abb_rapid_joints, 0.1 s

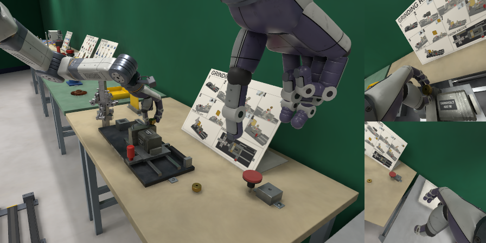R joints -17 116 18 120 91 -45 36, 501 -328 367, 0 0 -100, 99 17 0, 71, tips 15 4 124, 23 90 126, 6 90 125, -10 41 66, -22 39 59. L joints 29 50 -45 116 19 -91 80, 511 291 120, 0 -1 -100, -84 -55 0, 28, tips 15 -25 125, 24 -68 126, 7 -68 125, -10 -40 66, -22 -39 59. Torso joints 779. Base. Camera 328 -535 466, 32 87 -38, 94 -33 4
T_ROB_R: MoveAbsJ [-16.8,116.4,18.0,119.7,90.5,-45.2,36.2], vmax, fine, tool0;
T_ROB_R: g_MoveTo 70.8;
T_ROB_R: Set_thumb [14.9,3.8,124.1];
T_ROB_R: Set_index [23.4,89.6,125.6];
T_ROB_R: Set_middle [6.4,89.6,125.4];
T_ROB_R: Set_ring [-9.9,40.8,65.7];
T_ROB_R: Set_little [-21.7,39.5,59.4];
T_ROB_L: MoveAbsJ [28.7,50.3,-45.1,116.3,19.1,-90.5,79.8], vmax, fine, tool0;
T_ROB_L: g_MoveTo 27.8;
T_ROB_L: Set_thumb [14.7,-25.3,124.6];
T_ROB_L: Set_index [23.9,-68.2,125.6];
T_ROB_L: Set_middle [6.7,-68.0,125.4];
T_ROB_L: Set_ring [-9.8,-40.3,65.7];
T_ROB_L: Set_little [-21.6,-39.2,59.3];
Set_torso [779.3];
Set_base [0.0,0.0,0.0];

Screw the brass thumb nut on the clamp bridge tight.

T_ROB_R: MoveAbsJ [-16.8,116.4,18.0,119.9,90.4,-45.1,36.4], vmax, fine, tool0;
T_ROB_R: g_MoveTo 71.0;
T_ROB_R: Set_thumb [14.8,4.0,124.2];
T_ROB_R: Set_index [23.5,89.4,125.6];
T_ROB_R: Set_middle [6.5,89.5,125.4];
T_ROB_R: Set_ring [-9.9,40.8,65.3];
T_ROB_R: Set_little [-21.5,39.5,59.4];
T_ROB_L: MoveAbsJ [30.4,43.9,-44.9,113.1,15.0,-103.5,90.6], vmax, fine, tool0;
T_ROB_L: g_MoveTo 8.2;
T_ROB_L: Set_thumb [14.7,-29.3,124.6];
T_ROB_L: Set_index [23.9,-64.2,125.6];
T_ROB_L: Set_middle [6.7,-64.0,125.3];
T_ROB_L: Set_little [-21.4,-39.3,59.3];
Set_base [0.0,0.2,0.0];
